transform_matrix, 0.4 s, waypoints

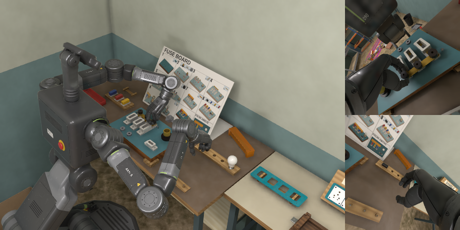R 359 -416 172, 0 0 -100, 100 0 0, 31, tips 15 24 124, 23 69 125, 6 70 125, -10 40 66, -22 39 60. L 432 -41 74, 0 0 -100, 100 -9 0, 23, tips 17 -29 124, 24 -67 126, 6 -66 126, -10 -43 56, -22 -42 51. Base. Camera -507 -1193 1272, 53 58 -62, 74 -67 1
right matrix: 0.005 1.000 0.003 0.359 1.000 -0.005 0.001 -0.416 0.001 0.003 -1.000 0.172; gripper: 0.031; thumb: 0.015 0.024 0.124; index: 0.023 0.069 0.125; middle: 0.006 0.070 0.125; ring: -0.010 0.040 0.066; little: -0.022 0.039 0.060
left matrix: 0.086 0.996 0.002 0.432 0.996 -0.086 -0.003 -0.041 -0.003 0.002 -1.000 0.074; gripper: 0.023; thumb: 0.017 -0.029 0.124; index: 0.024 -0.067 0.126; middle: 0.006 -0.066 0.126; ring: -0.010 -0.043 0.056; little: -0.022 -0.042 0.051
base: 0.000 0.000 0.000

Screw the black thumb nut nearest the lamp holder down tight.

right thumb: 0.014 0.023 0.124; middle: 0.006 0.071 0.125; little: -0.021 0.039 0.060
left matrix: -0.073 0.997 0.001 0.432 0.997 0.073 -0.001 -0.043 -0.001 0.001 -1.000 0.076; gripper: 0.032; thumb: 0.016 -0.024 0.124; index: 0.024 -0.071 0.126; middle: 0.006 -0.072 0.126; ring: -0.010 -0.041 0.063; little: -0.021 -0.039 0.057
base: 0.000 0.000 0.001
